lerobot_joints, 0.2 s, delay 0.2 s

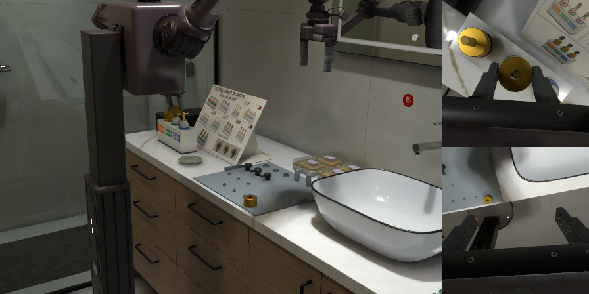R joints -22 139 31 102 -77 43 130, 460 -317 499, 0 0 -100, 0 -100 0, 110. L joints 62 99 -92 94 -42 -8 -60, 374 614 185, 28 19 -94, 57 -82 0, 45. Torso joints 886. Base. Camera -519 -1685 746, 42 86 -29, 90 -44 0
{"right_j1.pos": -22.0, "right_j2.pos": 138.9, "right_j3.pos": 30.7, "right_j4.pos": 102.1, "right_j5.pos": -77.4, "right_j6.pos": 42.8, "right_j7.pos": 130.0, "right_grip.pos": 100, "left_j1.pos": 61.6, "left_j2.pos": 98.9, "left_j3.pos": -92.0, "left_j4.pos": 94.2, "left_j5.pos": -42.3, "left_j6.pos": -8.0, "left_j7.pos": -60.4, "left_grip.pos": 41, "t1.pos": 885.5, "forward.pos": 0.0, "left.pos": 0.0, "turn_left.pos": 0.0}

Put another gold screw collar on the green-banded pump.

{"right_j1.pos": -22.2, "right_j2.pos": 139.0, "right_j3.pos": 30.7, "right_j4.pos": 102.0, "right_j5.pos": -77.4, "right_j6.pos": 42.8, "right_j7.pos": 130.0, "right_grip.pos": 100, "left_j1.pos": 59.1, "left_j2.pos": 95.9, "left_j3.pos": -94.5, "left_j4.pos": 91.4, "left_j5.pos": -37.4, "left_j6.pos": -8.0, "left_j7.pos": -60.1, "left_grip.pos": 35, "t1.pos": 885.5, "forward.pos": -0.1, "left.pos": 0.0, "turn_left.pos": 0.0}
